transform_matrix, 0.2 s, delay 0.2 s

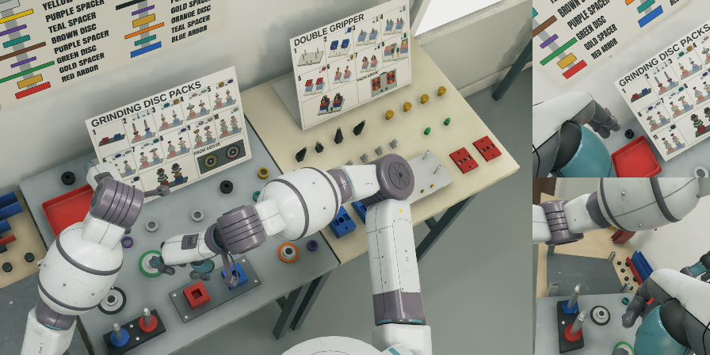R 556 95 247, -6 3 -100, 64 77 -2, 17, tips 24 31 134, 26 84 135, 8 54 93. L 769 166 298, 0 0 -100, -100 0 0, 119, tips 21 14 152, 30 -130 154, 6 -130 154. Base. Camera 86 334 1676, 36 -33 -87, -50 -86 11
right matrix: -0.766 0.640 -0.059 0.556 0.639 0.769 0.028 0.095 0.063 -0.017 -0.998 0.247; gripper: 0.017; thumb: 0.024 0.031 0.134; index: 0.026 0.084 0.135; middle: 0.008 0.054 0.093
left matrix: 0.000 -1.000 0.000 0.769 -1.000 0.000 0.001 0.166 -0.001 0.000 -1.000 0.298; gripper: 0.119; thumb: 0.021 0.014 0.152; index: 0.030 -0.130 0.154; middle: 0.006 -0.130 0.154
base: 0.000 0.000 0.000

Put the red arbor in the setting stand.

right matrix: -0.762 0.646 -0.054 0.553 0.645 0.763 0.036 0.174 0.064 -0.007 -0.998 0.194; thumb: 0.024 0.032 0.134; index: 0.025 0.084 0.135; middle: 0.009 0.054 0.093
left matrix: 0.000 -1.000 0.000 0.769 -1.000 0.000 0.000 0.166 0.000 0.000 -1.000 0.297
